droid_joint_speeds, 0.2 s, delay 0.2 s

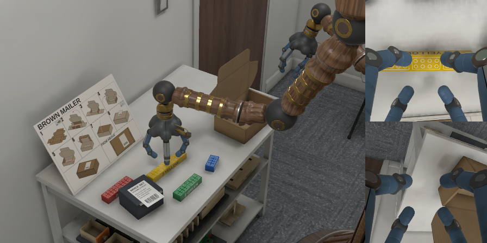R joints 2 7 8 104 17 -100 -84, 632 -249 164, 21 27 -94, 18 93 31, 66, tips 0 -43 179, 43 0 179, 0 43 179, -42 0 179. L joints -1 21 31 78 -11 -96 -68, 642 459 78, 0 0 -100, -79 62 0, 69, tips 0 44 179, 44 0 179, 0 -44 179, -43 0 179. Torso joints 549. Base. Camera -609 1475 1445, 60 -53 -60, -67 -75 -1

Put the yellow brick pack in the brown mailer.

[0.00, 0.00, 0.00, 0.00, 0.00, 0.00, 0.00, 0.66, 0.000, 0.000, 0.000, 0.000, 0.000, 0.000, 0.000, 0.000, 0.000, 0.000, 0.000, 0.000, 0.04, 0.01, -0.01, -0.25, 0.00, 0.23, 0.01, 0.65, 0.000, 0.000, 0.000, 0.000, 0.000, 0.000, 0.000, 0.000, 0.000, 0.000, 0.000, 0.000, 0.000, 0.000, 0.000, 0.00]
